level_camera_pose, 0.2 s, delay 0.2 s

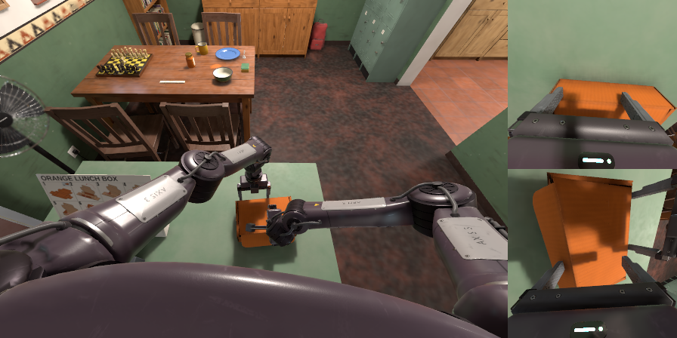R 70 741 249, -3 91 42, -8 -43 90, 110. L 1 776 378, 2 98 -21, 100 0 9, 110. Base. Camera 851, 0 83 56, 100 0 0
R518685312497591542492457590110 L500694345502598479600500509110 B500500500

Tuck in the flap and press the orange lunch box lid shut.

R518682309497589545493455589110 L500695344501599484600500506110
